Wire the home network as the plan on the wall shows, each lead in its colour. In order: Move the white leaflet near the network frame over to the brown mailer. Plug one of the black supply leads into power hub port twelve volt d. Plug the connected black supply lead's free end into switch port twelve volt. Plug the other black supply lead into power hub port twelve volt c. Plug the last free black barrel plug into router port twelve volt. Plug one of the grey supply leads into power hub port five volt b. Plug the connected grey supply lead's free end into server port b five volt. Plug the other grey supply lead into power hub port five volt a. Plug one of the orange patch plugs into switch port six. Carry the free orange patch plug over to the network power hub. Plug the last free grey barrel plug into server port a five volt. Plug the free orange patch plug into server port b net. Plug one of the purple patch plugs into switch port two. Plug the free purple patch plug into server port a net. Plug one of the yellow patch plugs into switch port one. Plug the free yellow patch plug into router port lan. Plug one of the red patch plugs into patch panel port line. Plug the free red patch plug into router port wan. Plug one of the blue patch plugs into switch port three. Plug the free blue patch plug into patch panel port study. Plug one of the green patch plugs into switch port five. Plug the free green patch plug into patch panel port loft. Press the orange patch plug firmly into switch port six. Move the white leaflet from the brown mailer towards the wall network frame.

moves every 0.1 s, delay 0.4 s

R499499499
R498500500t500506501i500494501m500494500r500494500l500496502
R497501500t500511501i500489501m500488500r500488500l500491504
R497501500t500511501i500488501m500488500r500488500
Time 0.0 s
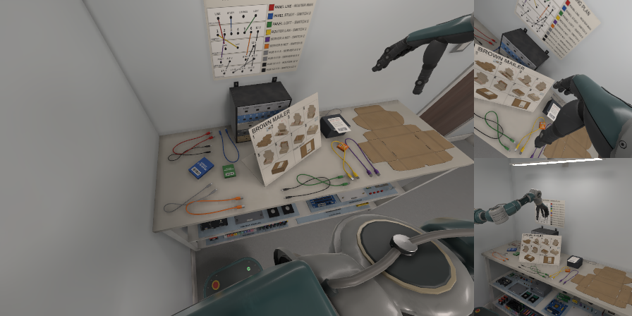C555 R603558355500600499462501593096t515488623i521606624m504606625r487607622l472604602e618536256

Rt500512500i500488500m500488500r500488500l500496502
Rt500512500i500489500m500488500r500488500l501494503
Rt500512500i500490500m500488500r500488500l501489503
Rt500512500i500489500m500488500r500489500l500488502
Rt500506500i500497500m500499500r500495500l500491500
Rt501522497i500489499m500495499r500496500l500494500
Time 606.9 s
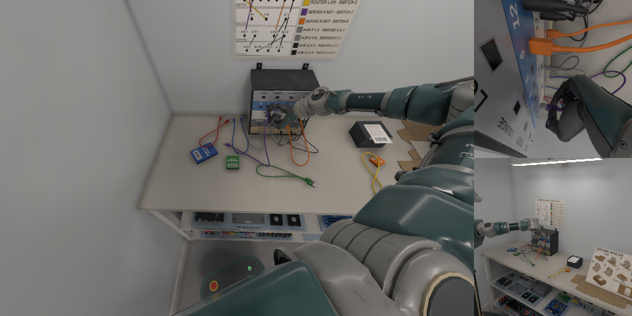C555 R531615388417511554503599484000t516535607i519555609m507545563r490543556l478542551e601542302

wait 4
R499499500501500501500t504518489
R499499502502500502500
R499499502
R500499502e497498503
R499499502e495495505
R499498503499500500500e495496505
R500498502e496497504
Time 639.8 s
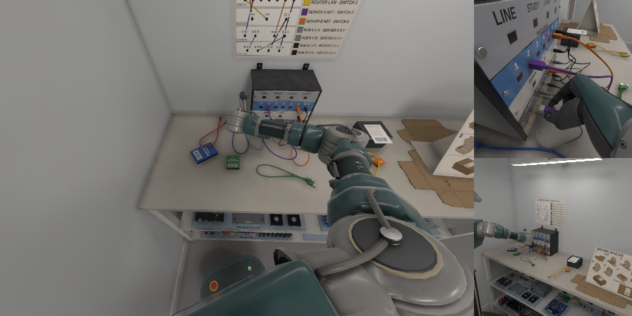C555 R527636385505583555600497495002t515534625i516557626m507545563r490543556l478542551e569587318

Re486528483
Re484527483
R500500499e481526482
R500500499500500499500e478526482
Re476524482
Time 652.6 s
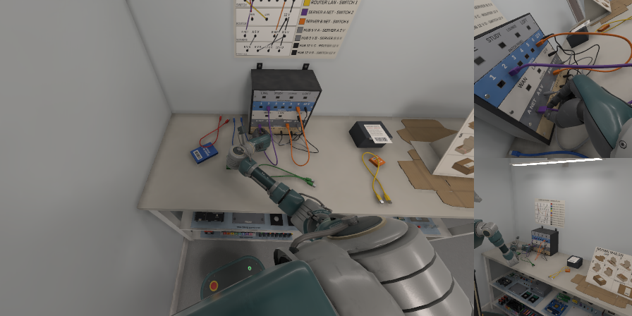C555 R526637386503531595600500497000t515537625i517554626m506543574r490540566l479539560e555627283

Rt506543474i509457472m500500497r500500497l501500497
Rt506542474i509459471m500500497r500500497
R498497500t505536481i507465478m500500497r500500497l501501497
R497496501t507540477i509462474m500500497r500500497
R496496502t508544473i509459470m500500497r500500497l500500498
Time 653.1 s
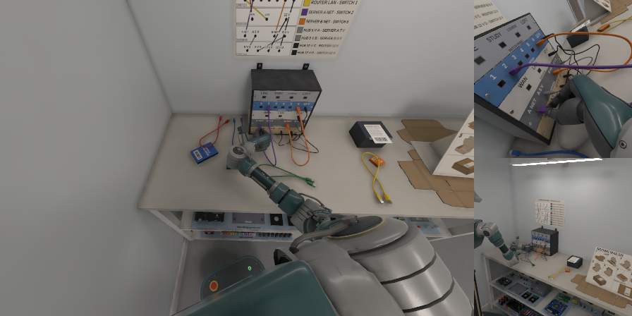C555 R526637386503531595600500497000t515542624i517549625m506543573r490541565l479539558e555627283

R497497504t509545471i510457467m500500497r500500497l500500498
R498498505m500500497l500500498
R499498506m500500497r500501497l500501498
R498499507501500500500m500500497l500501498
R497499507501501500500m500501498
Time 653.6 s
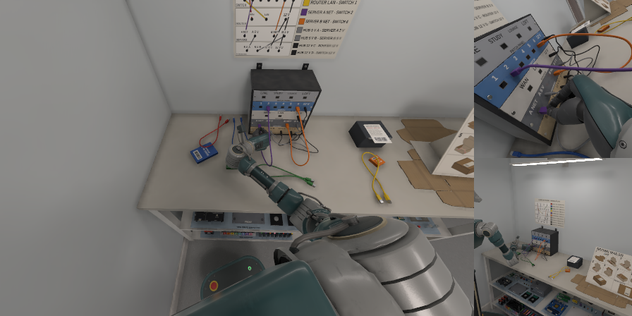C555 R525636387503531595600500497000t512543624i517551625m507543568r490540560l479540554e554627284

R497500508r499501499l500501499
R498501508500501500500i511454466m500501499
R499502508r499502499
R500502508
R500501509500500500500
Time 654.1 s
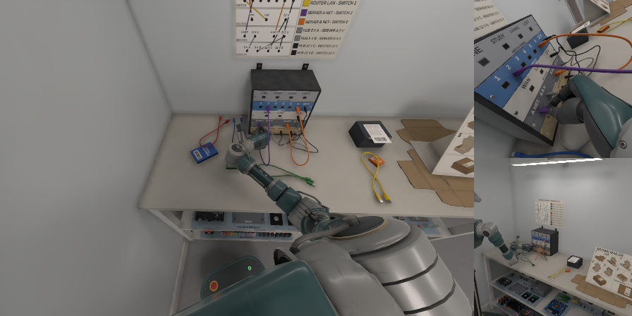C555 R525636389504531595600500495000t512545624i517552626m507544563r491541557l479541551e553627285

R500499510500501500500
R499499511
R498500512
R499501511501500500500
R500503511
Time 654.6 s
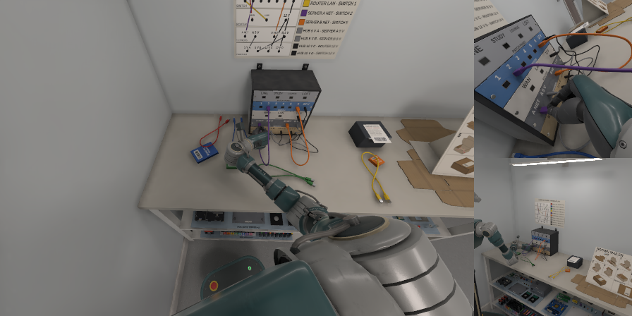C555 R525636390506531595600500494000t512544624i517552626m507545563r490543556l478542551e552627287

hold
R500503511
hold
hold
R500503508500498500500
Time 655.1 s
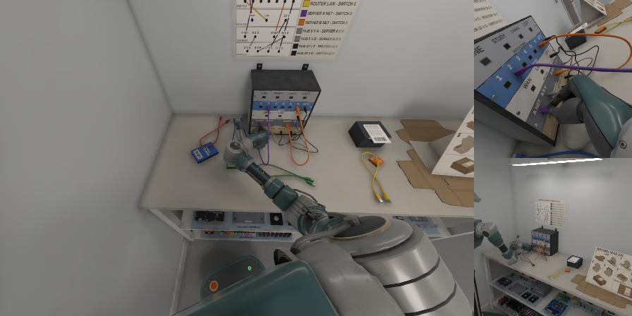C555 R525636391507531595600500492000t512544624i517552626m507545563r490543556l478542551e551626288

R501502506500496500500
R501502503500495500500
R500502502t510542472i511455467
R499501502t507531483i507466479m500500503r500499502l500499501
R499501502t504505496i501491494m500499506r500498506l501499502
Rt503486501i499511500m500499510r500499506l501498507
Rt503484501i498515500m500499508r500499504l500498505
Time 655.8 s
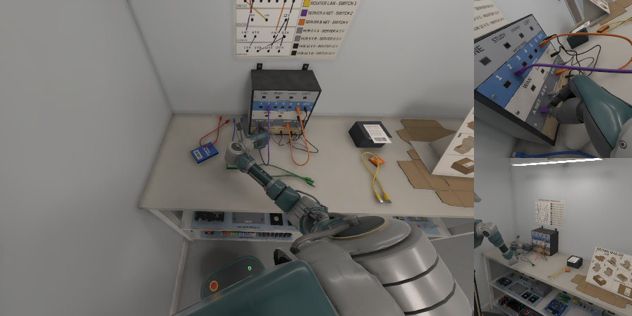C555 R525636389504531595600500496000t512544624i517552626m507545563r490543556l478542551e553627286

Rt503484501i498517501m500499504r500500502l500499503
Ri498514500m500500502r500500502l500500502
Rt500498500i500503500r500500502l501500502
R500498496t499502500i500497500r500500503l501500503
R500497490r500500503
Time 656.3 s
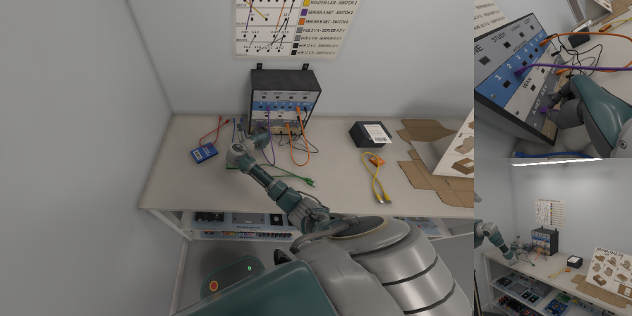C555 R525636389503531595600500497001t514535624i516558624m507543572r490541562l479540557e553627285

R499496483r500499502l500500501e509501493
R499495477t500501500e510502489
R499495477e505505484
R499497484e501505487
Re499502494
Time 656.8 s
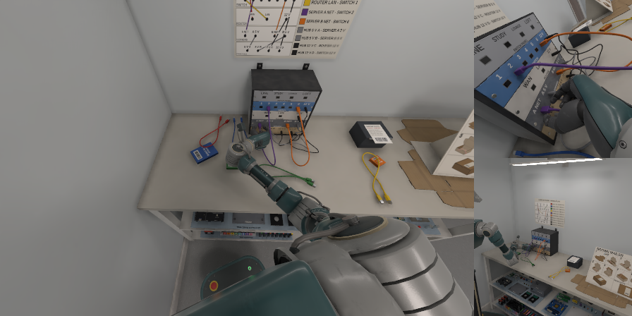C555 R525636388503531595600500497013t515527624i515567625m507543574r490541566l479539560e554627284

hold
hold
R500498498
R502488491
R504476484
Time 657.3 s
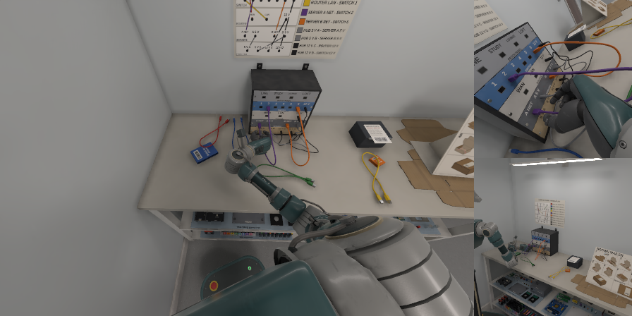C555 R525634380503531595600500497012t515528624i515566625m507543574r490540567l479539560e556628279

R505464477e505505485
R506458474e501506482
R507456471e496508479
R508454471e497505485
R508455471e493506487
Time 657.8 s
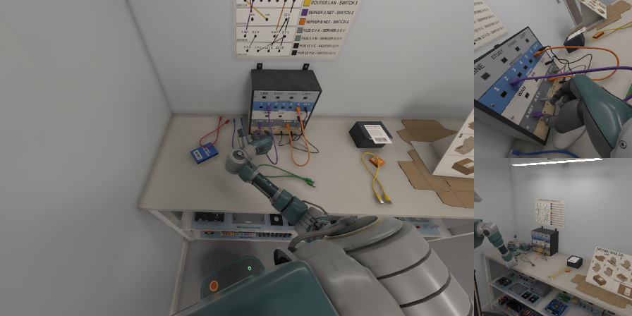C555 R526630377503531595600500497012t515528624i515566625m507543574r490540567l479539560e557629277

R507456472e489506488
R505463476e484506489
R504472482e483505490
R502485490e489504494
Re496502497
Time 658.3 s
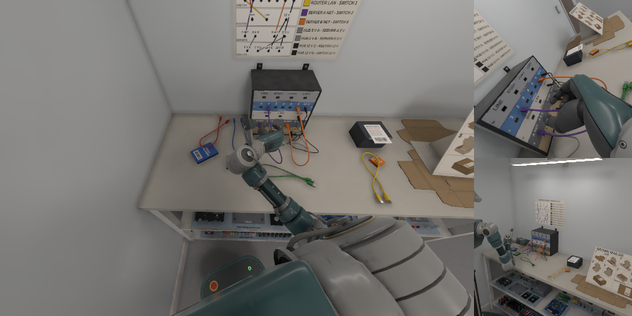C555 R530608363502532595600500498012t515528624i515566625m507543574r490540567l479539560e556632269

hold
hold
hold
hold
hold
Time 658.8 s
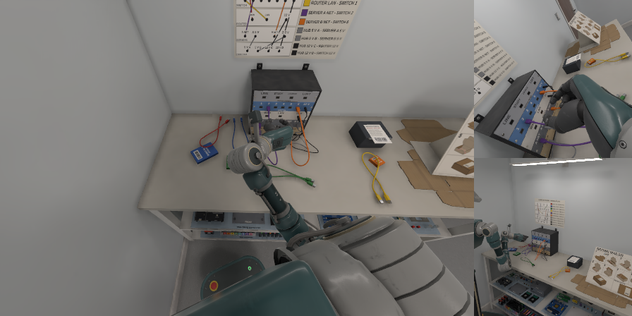C555 R532596356503531595600500497012t515528624i515566625m507543574r490540567l479539560e549634265

R499499498
hold
hold
hold
Ri500500501
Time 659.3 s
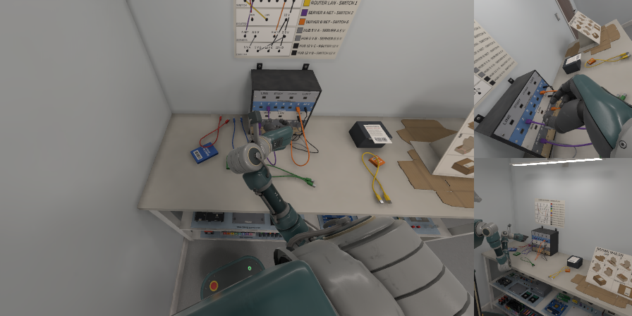C555 R532596356503531595600500497012t515528624i515566625m507543574r490540567l479539560e549634265

Rt500495501i500507502
Rt499482502i499520502
Rt500469500i500531499
Rt500467498i500530497
Rt501477497i501519497
hold
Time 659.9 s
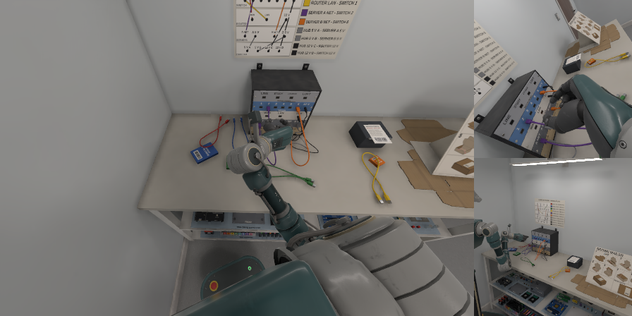C555 R532596356503531595600500497017t515525625i515571627m507543574r490540567l479539560e549634265

hold
hold
R498501499t500502501i500499500
R496507502t500510501i500494501
R493515505
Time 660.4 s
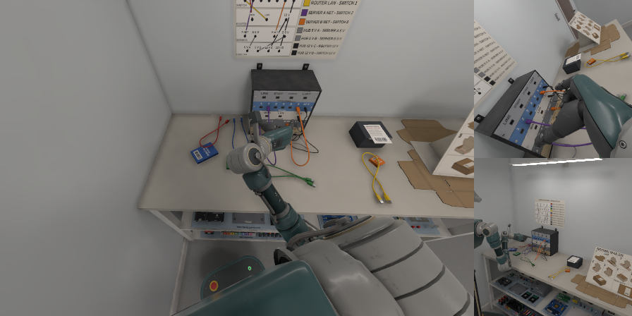C555 R532596356503531595600500497071t515488623i515604624m507543574r490540567l479539560e549634265

R491522507t500506501
R489526508i500502499
R488527509i500503498e499501497
R488528510t500500499i500504498e499501499
R488528510t500502499e498501500
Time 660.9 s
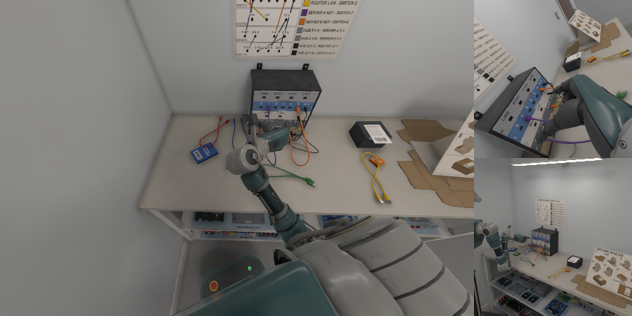C555 R530600358503531595600500497058t515496624i515594627m507543574r490540567l479539560e549634264

R488528510t500503500i500509498e501499503
R488528509500499500500t500510501i500496500m500500499r500500498l500500499e505498509
R488526509t500501500i500505499m499500500r500500499e504498510
R486516503i500502499e496500506
R484502496e490500503
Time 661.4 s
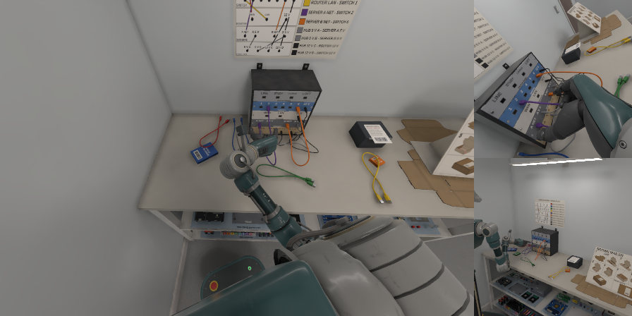C555 R524615363503531595600500497055t516499624i515593627m507543574r490540567l479539560e547635262

R485484488i500502499e490501501
R490469482i500503498e491500501
R493462479e492500502
R494460478t500507501i500502500e490500504
R497459478t501527499i501482501m501500497r500501498l501500498e491500505
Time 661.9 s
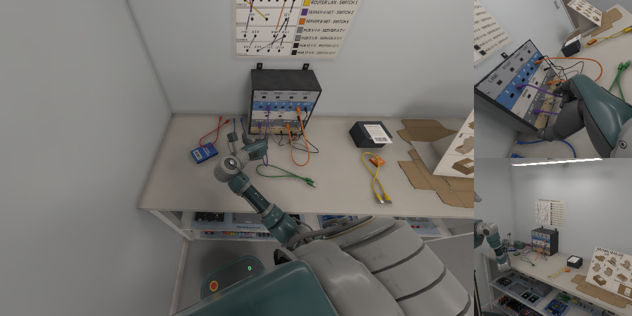C555 R517623365502531595600500498053t515500625i516593627m506543574r490540566l478539559e546634265

R502459476t499499500i499504498m501500500r500500501l501500500e491500503
R511459474t499490499i499507497m500500501r500500501e491501498
R517460473i499509497e495500499
R518466476i500501499
R515474482
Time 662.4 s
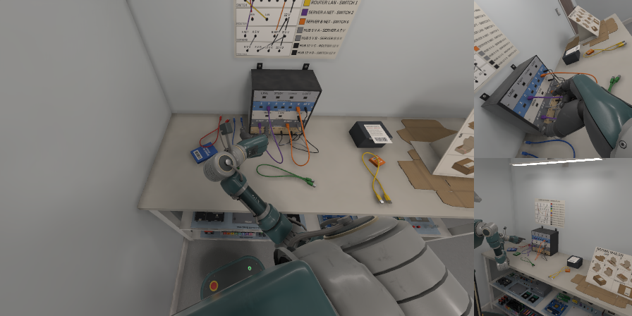C555 R515603355502531595600500498033t516516625i516584628m506543573r490540565l479539558e542634267

R508486490
hold
hold
hold
hold
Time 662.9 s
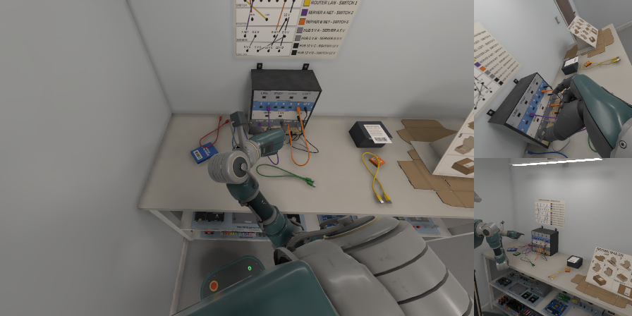C555 R522586344502531595600500498053t515500624i515594625m506543574r490540566l479539559e540634267

B499499501
B496496502
B492491503
B488486504
B484481506
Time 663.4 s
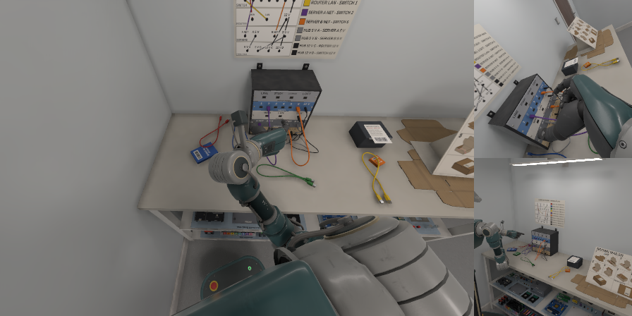C555 R523586344502531595600500498053t515500624i515594625m506543574r490540566l479539559e539634267

B481477508
B477473510
B474470511
B470466512
B468462513
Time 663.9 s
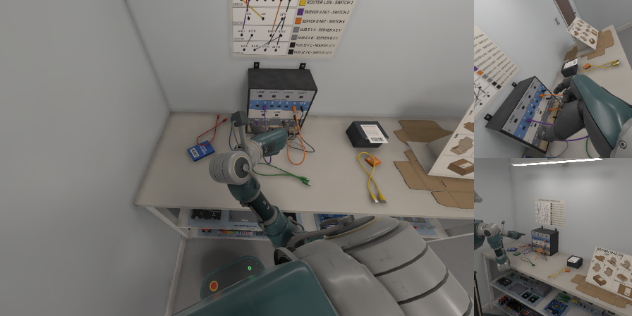C555 R523586343502531595600500498053t515500624i515594625m506543574r490540566l479539559e539634267

B465458514
B462455516
B459452517
B457450518
B455448518
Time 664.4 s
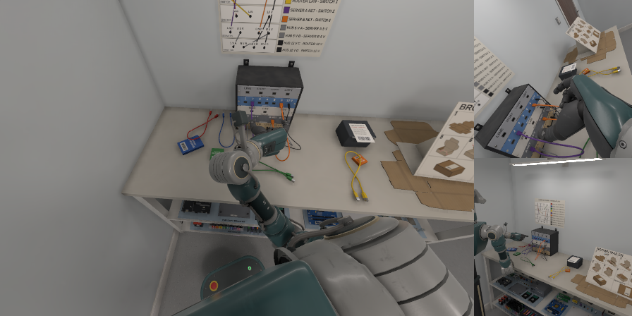C555 R523586344502531595600500498053t515500624i515594625m506543574r490540566l479539559e538634268

B453446519
B452443520
B451442520
B450441521
B450440521
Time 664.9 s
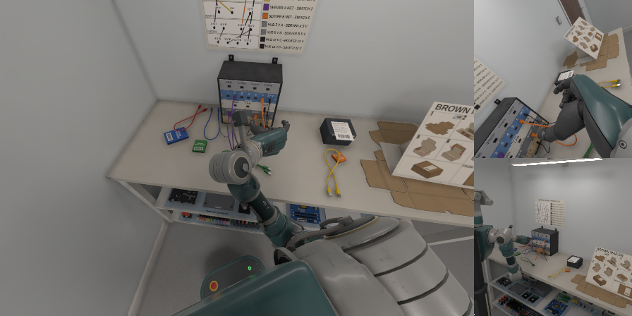C555 R523586344502531595600500498053t515500624i515594625m506543574r490540566l479539559e537634268

B450439521
B449440521
B449440521
B450441521
B451442520
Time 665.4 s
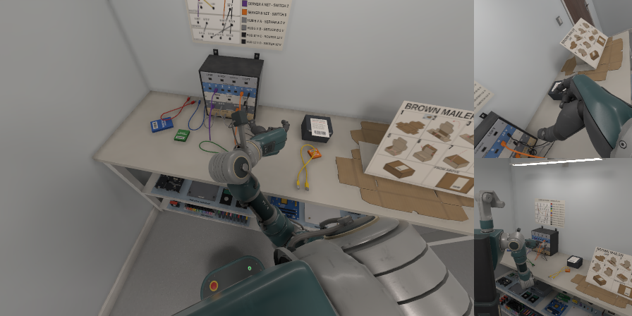C555 R523586344502531595600500498053t515500624i515594625m506543574r490540566l479539559e536634268

B452444520
B454445519
B456447518
B458450517
B459453517
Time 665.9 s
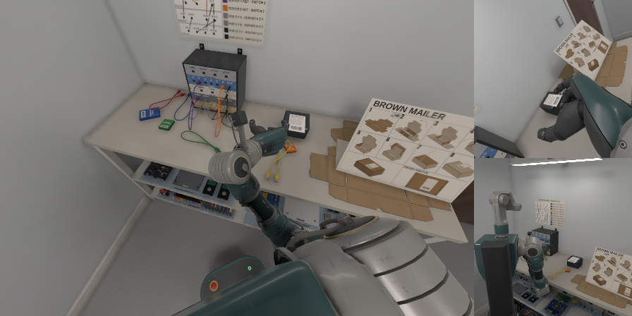C555 R522586344502531595600500498053t515500624i515594625m506543574r490540566l479539559e536634268

B462456516
B465459515
B468462513
B471466512
B474470510
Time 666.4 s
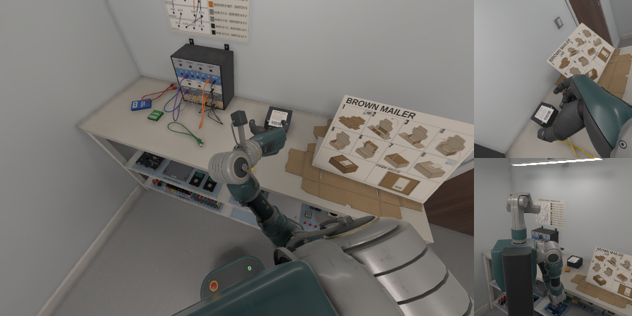C555 R522586344502531595600500498053t515500624i515594625m506543574r490540566l479539559e537634268

B477474509
B481478508
B485483507
B489487505
B493492503
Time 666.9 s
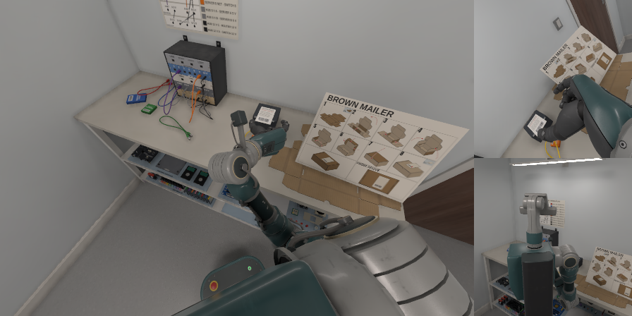C555 R522586344502531595600500498053t515500624i515594625m506543574r490540566l479539559e537634268

B497496501
hold
hold
R497508506498495500500
R495516513496490500500
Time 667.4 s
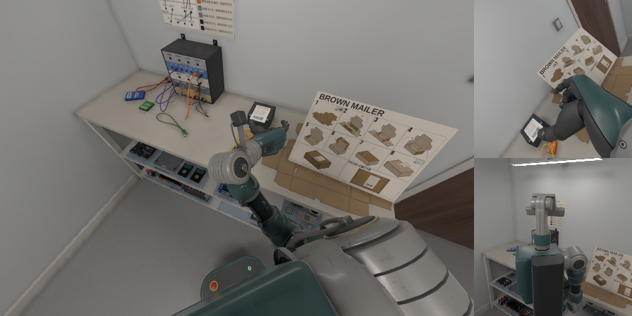C555 R522586344502531595600500498053t515500624i515594625m506543574r490540566l479539559e539634268

R493524519494486499500
R490527523493484498500
R488530526492482497500e527497499
R488530526492482496500e528495503
R489530526493482495500e529493504
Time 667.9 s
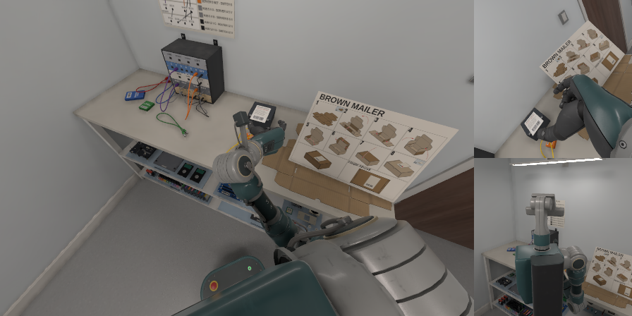C555 R521590347494534594600500507053t515500624i515594625m506543574r490540566l479539559e542634266

R489529525493481495500
R490523521494481494500
R492516515495482494500
R494509509494482495500
R495504505493481497500e531485512
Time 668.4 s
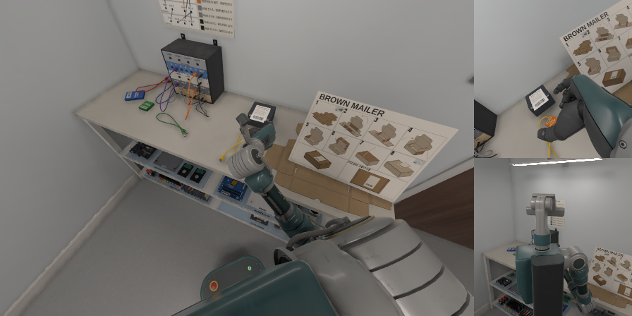C555 R514606361469547582593497537053t515500624i515594625m506543574r490540566l479539559e554633265

R496497501493481498500e533482514
R497493497493482498500
R497489493492482498500
R496486490492481497500
R496485489492481497500
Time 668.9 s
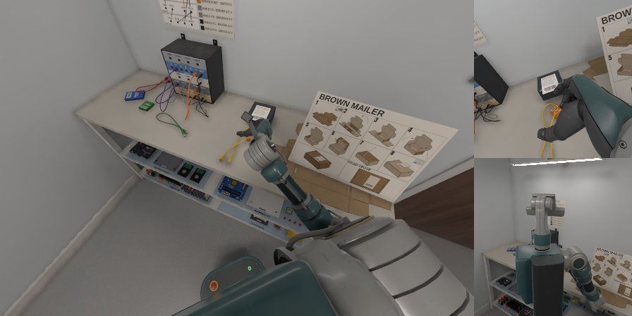C555 R510613366449559563576496565053t515500624i515593625m506543574r490540566l479539559e568627270

R495487490493482497500
R494491492493482496500e522476516
R492495494493481496500
R492499498495481496500
R492502500497481497500
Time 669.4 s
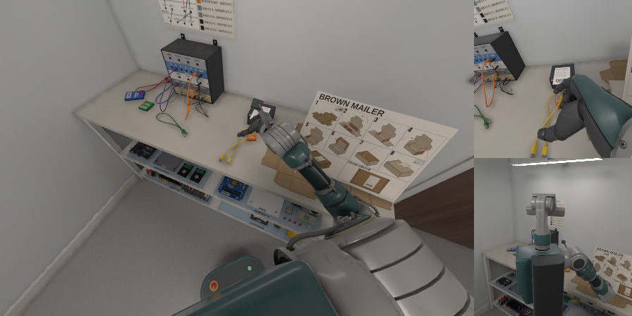C555 R508608362436568535551503586053t515500624i515593625m506543574r490540566l479539559e581617277

R493504501499481497500
R494505502500481498500
R493507503501480498500
R492509503502480499500
R490511505502480499500
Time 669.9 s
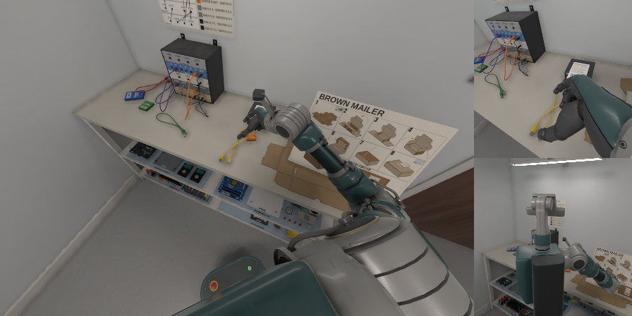C555 R504608359434575507520509597053t515500624i515593625m506543574r490540566l479539559e589607284

R489514506502481499500
R488514506502481499500
R488515506502480499500
R488515506502480498500
R488515506502480498500
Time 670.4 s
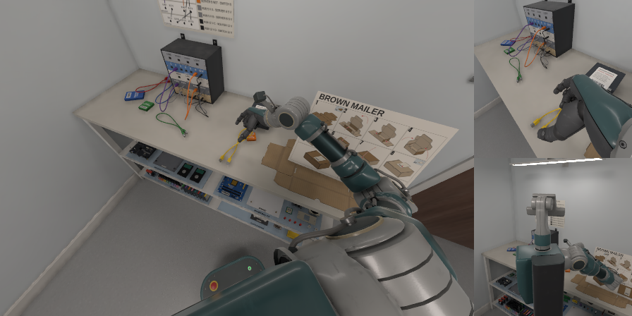C555 R500612361437576486486507599053t515500624i515593625m506543574r490540566l479539559e592602288

R488514505502480499500
R488514506502480500500
R488515505503481500500
R487515505503481499500
R487515505503480499500
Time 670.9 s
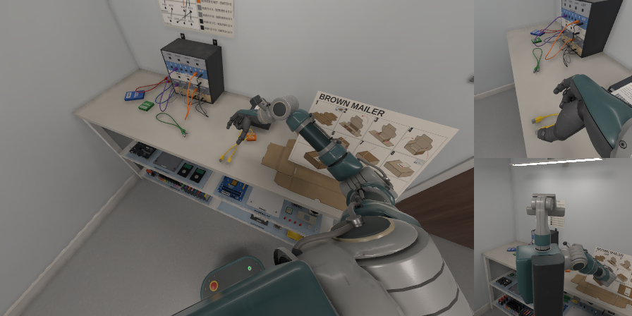C555 R495620364447578468453504588053t515500624i515593625m506543574r490540566l479539559e585602296

R488514505502480499500
R489513504502480499500
R490511504502481500500
R491512503502483500500
R492515503502486500500
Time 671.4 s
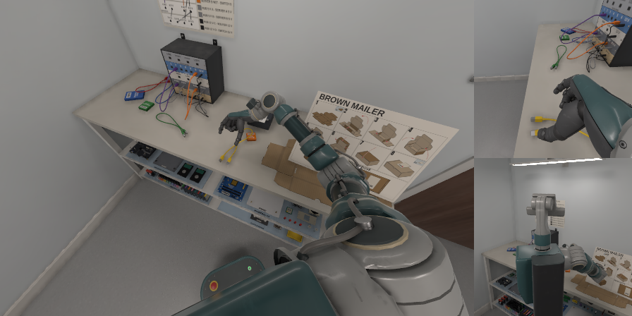C555 R489628367461580454425502566053t515500624i515593625m506543574r490540566l479539559e572603305

R493521502502492500500
R495526500501497500500
R498525499
R499519499
R500510499
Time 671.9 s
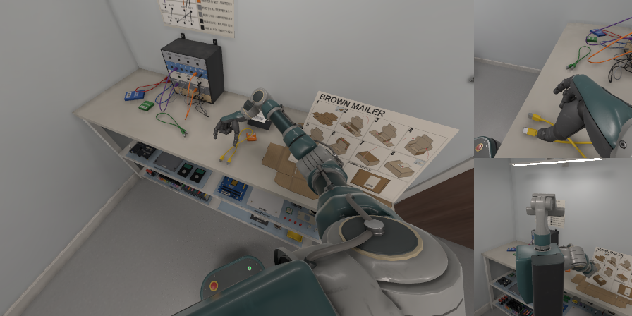C555 R486636369476581447409500542053t515500624i515593625m506543574r490540566l479539559e558601313

hold
R500499499
hold
R498499498
R492500494499500503500
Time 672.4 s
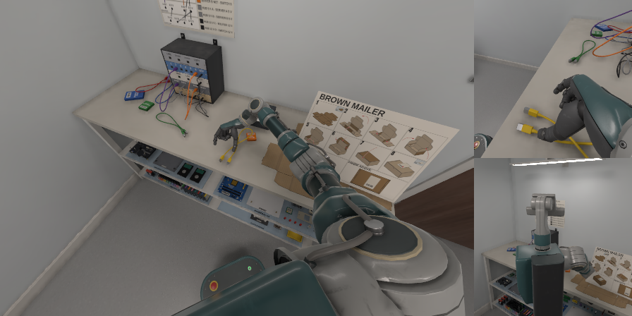C555 R485645369476582447409500541053t515500624i515593625m506543574r490540566l479539559e554603313

R485503489498499507500
R479505485498499510500
R478507484497500511500
R484509488498500507500
R493511494499500503500
R500509497
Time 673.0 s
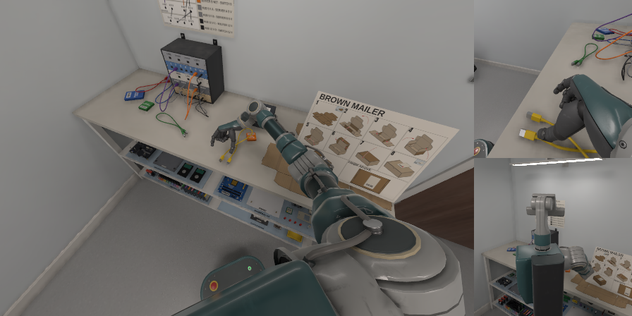C555 R481646367472579446409495540053t515500624i515593625m506543574r490540566l479539559e553605312

R504508497
R507504496
R510501494
R512499493
R512499493
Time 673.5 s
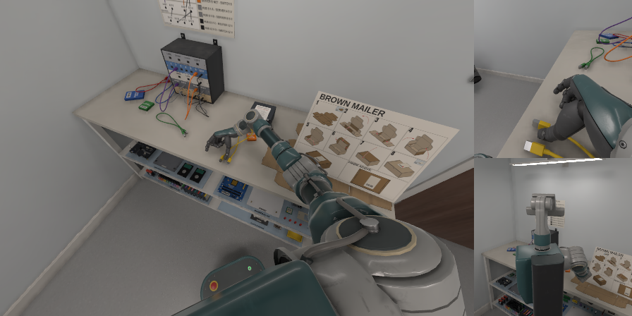C555 R476651363465575444409488540053t515500624i515593625m506543574r490540566l479539559e549609309

R509500495
R507499496
hold
Rt500503500i500497500
R498500497499500497500t501506497i500491492
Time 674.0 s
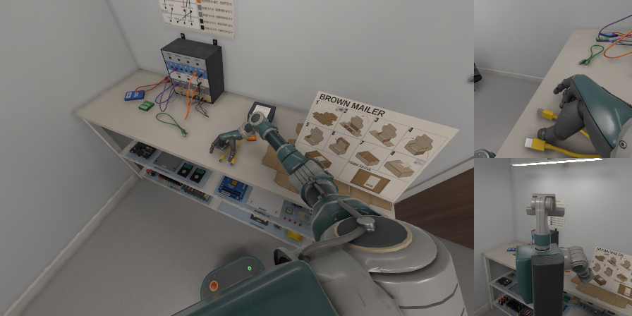C555 R481652361465575444409488540053t515500624i515593625m506543574r490540566l479539559e554611307

R497501495497500494500t501510490i500487485
R496502494497500492500t501512483i501489484
R497504494497500492500t500509486i501491491
R498503496t500510492i501490497
R499501498499500498500t501510497i501494499
